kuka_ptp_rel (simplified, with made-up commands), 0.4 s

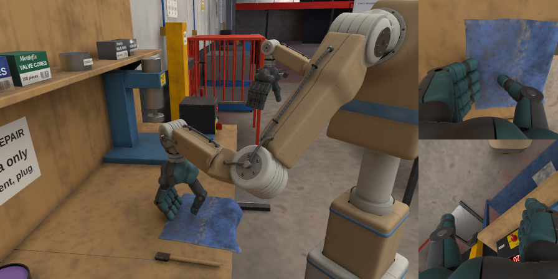R joints 54 15 60 17 -113 -81, 662 -242 228, 0 0 -100, 0 100 0, 156, tips 0 -96 181, 43 93 184, 14 93 184, -14 93 184, -43 93 184. L joints 5 40 90 43 -97 40, 403 470 33, -5 -5 -100, -79 -61 7, 42, tips 0 36 180, 43 -33 184, 14 -33 184, -14 -33 184, -43 -33 184. Torso joints 703. Camera -265 893 596, 72 -58 -38, -63 -78 -1

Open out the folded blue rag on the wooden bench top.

R: PTP_REL {A1 0.27, A2 -0.14, A3 -0.56, A4 -0.15, A5 0.23, A6 -0.04}
L: PTP_REL {A1 0.18, A2 1.61, A3 -3.20, A4 1.96, A5 1.92, A6 1.53}
L: GRIP(42.6)
